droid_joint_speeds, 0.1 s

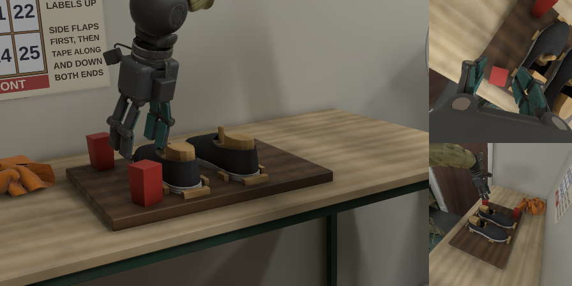R joints 116 4 70 105 -90 -68 -87, 644 234 136, 34 3 -94, 12 -99 1, 63. Torso joints 561. Camera -215 736 392, 76 -59 -26, -62 -78 -5

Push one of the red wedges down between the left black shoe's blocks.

[-0.04, -0.02, -0.08, 0.02, -0.07, 0.07, 0.05, 0.44, -0.001]
